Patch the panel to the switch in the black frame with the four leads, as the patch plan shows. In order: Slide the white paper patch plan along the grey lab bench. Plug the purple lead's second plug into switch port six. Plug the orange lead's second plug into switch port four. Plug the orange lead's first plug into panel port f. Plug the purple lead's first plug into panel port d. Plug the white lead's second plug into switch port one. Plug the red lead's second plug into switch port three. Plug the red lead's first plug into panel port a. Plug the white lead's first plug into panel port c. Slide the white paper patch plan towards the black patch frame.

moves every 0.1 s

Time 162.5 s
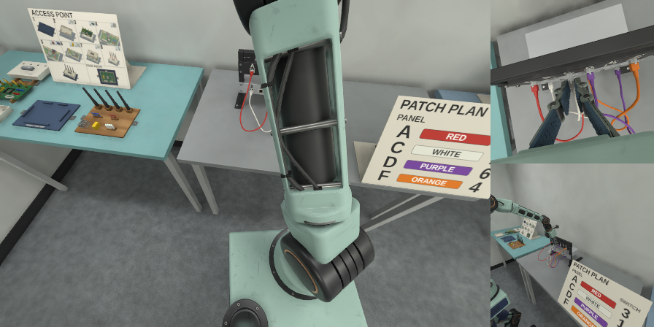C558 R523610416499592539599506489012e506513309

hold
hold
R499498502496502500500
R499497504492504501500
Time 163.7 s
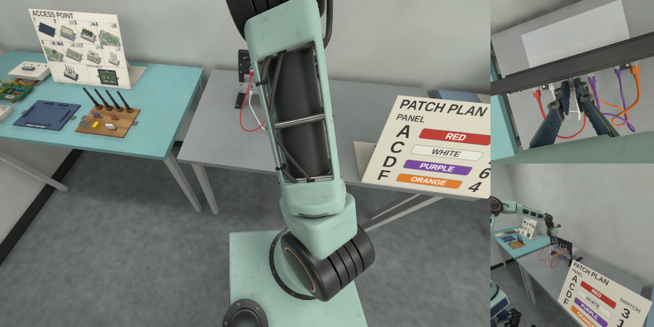C558 R523609419499595531599506485012e505518316

R500500503
R500500499
hold
R500499499
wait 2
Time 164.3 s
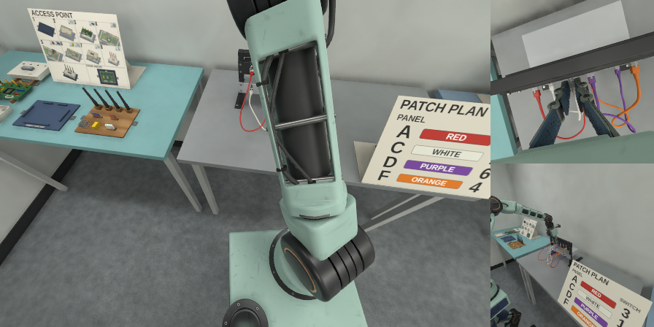C558 R523609418499595532599506486012e505517314

R500500499500500500518
hold
hold
hold
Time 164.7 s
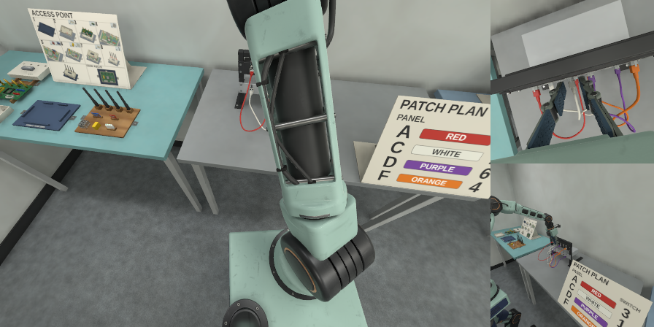C558 R523609418499595532599506486030e505517314

hold
hold
R499497498
R499493496
R504488491500502500500
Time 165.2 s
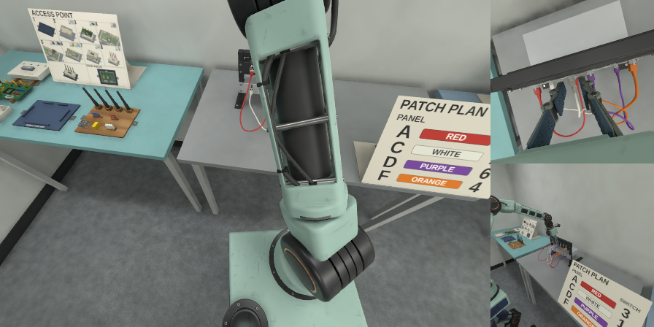C558 R523607417499595532599506485030e506516313

R511482486501504499500
R524479481501508497530
R538479479501513494500
R550481478501517492500e496492484
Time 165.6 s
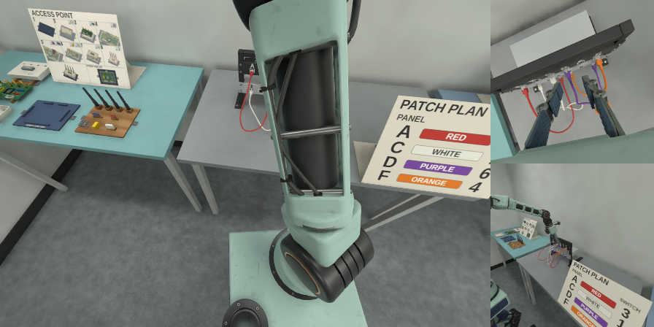C558 R536599409510594533596500471050e506511305

R556482478500519492500e494496489
R559482477500520492500e495499495
R560483478499520491500
R560483477498520490500
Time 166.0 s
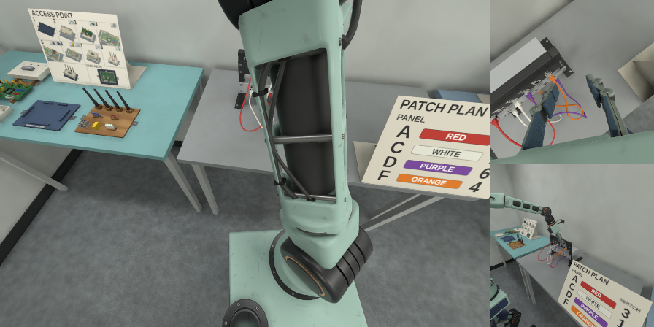C558 R561591399530591527582490444060e505509302

R559483477497520491500
R560483477497521491500
R561483477497521491500
R559486477496520491500
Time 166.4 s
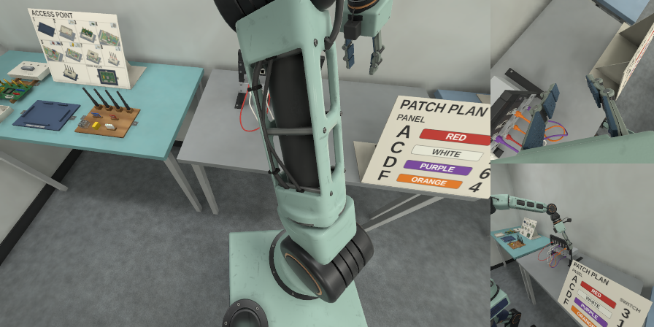C558 R587584389547587511560478423060e504513308

R560490476495520492500e506521533
R560494476494521492500
R560498476494521493500
R561499476494521493500
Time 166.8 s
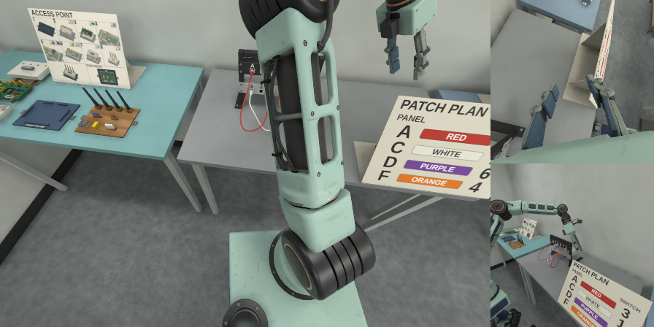C558 R614582378556582487530466411060e511523323

R561500476493520494500
R560501476493520494500
R560501476493520495500
R556503478493518496500
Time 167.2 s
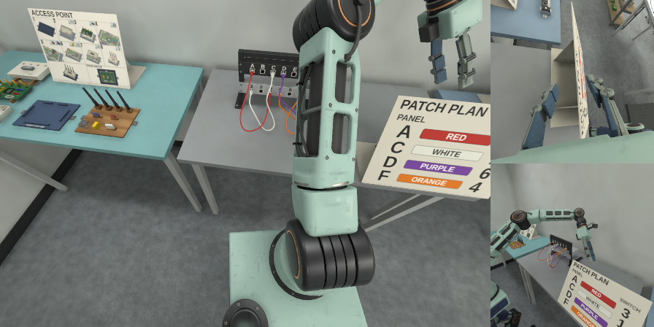C558 R640581368554575461499454411060e532536338

R548508481494514497500
R536510486496509498500
R522509493498504498500
R510506498
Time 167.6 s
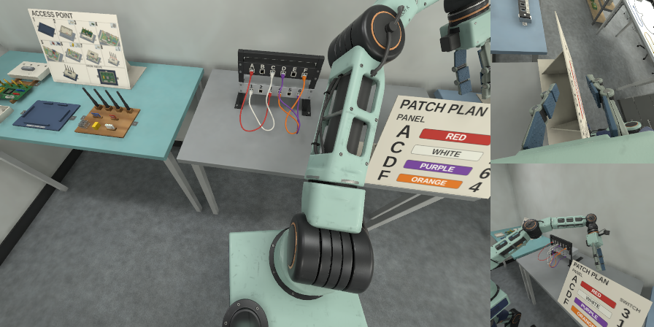C558 R653586363551571451488450414060e551547341

R502503500
hold
hold
hold
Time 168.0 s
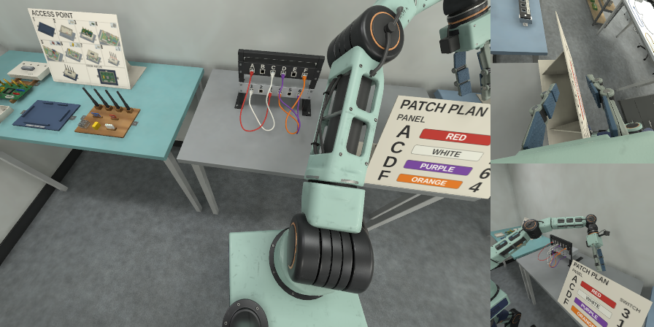C558 R653586363551571451488450414060e551548341

R503503498500500500470
R505506496
R508511493
R511514491
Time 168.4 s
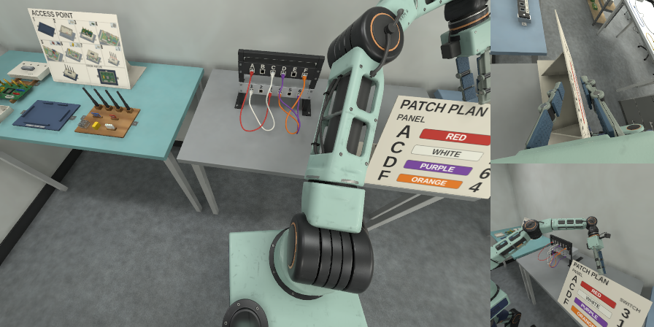C558 R656589361551571451488450414031e551548341

R512516490e502506503
R512515490e502506503
R509511493501500500500
R506508494
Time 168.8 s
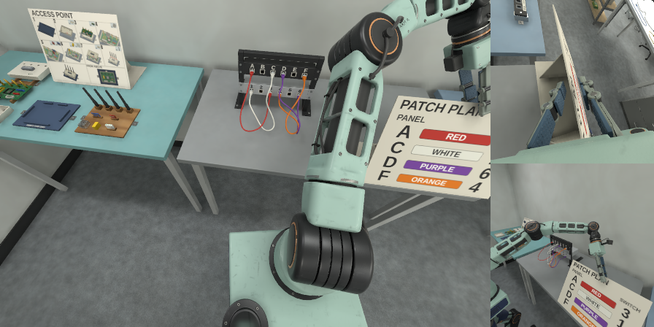C558 R661595357551571452488450414030e552550342

hold
hold
hold
R500500500500500500470
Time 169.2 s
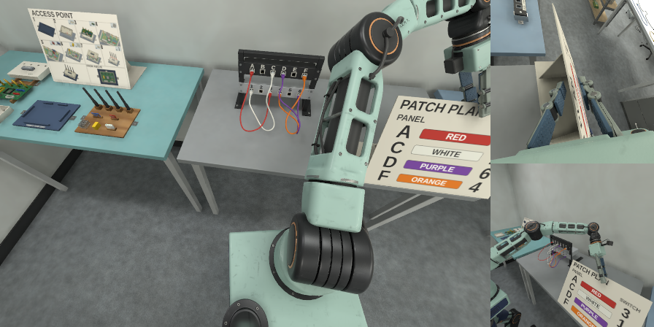C558 R661596357551571452488451414030e552550342

hold
hold
hold
hold
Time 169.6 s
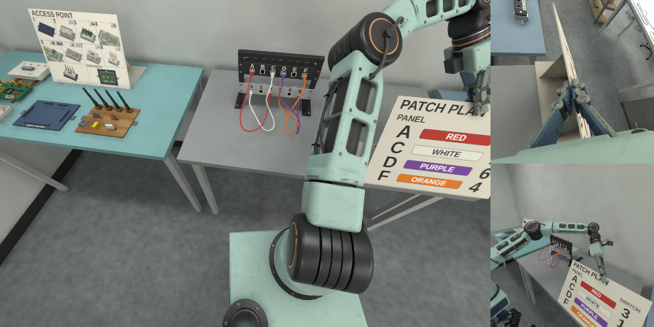C558 R661596357551571452488451414002e552550342

hold
hold
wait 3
R497498500
R492497501499500500500
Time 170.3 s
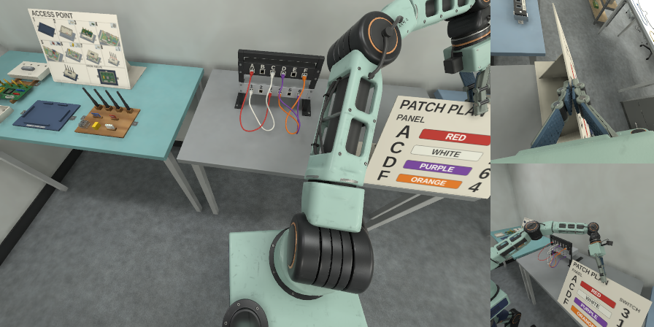C558 R660596357551571452488451414002e551550342

R481496503
R471496505
R461496507
R456497508499501500500
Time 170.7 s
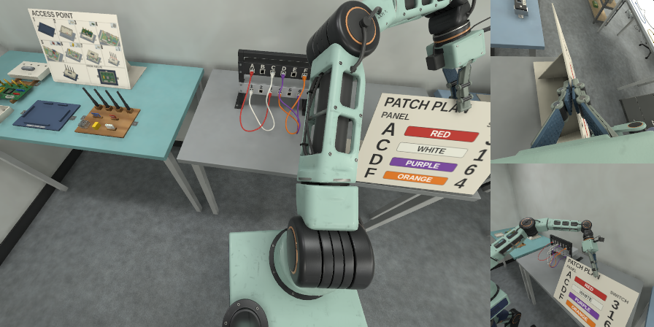C558 R646595359551571452488451414002e541546343

R453499509
R453499509e463499500
R453499509499500500500e464499498
R453500509e466498496
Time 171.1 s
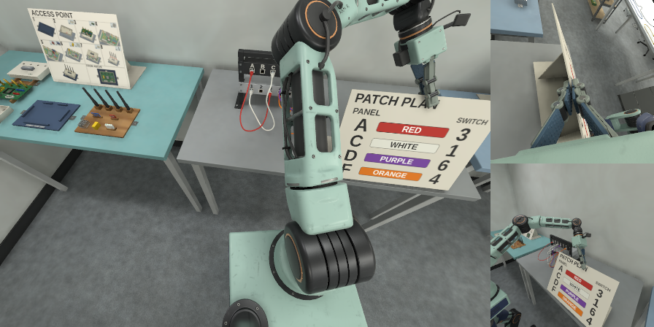C558 R626594363552571452488450414002e524544342

R454500510
R455499510
R455499511
R456500511
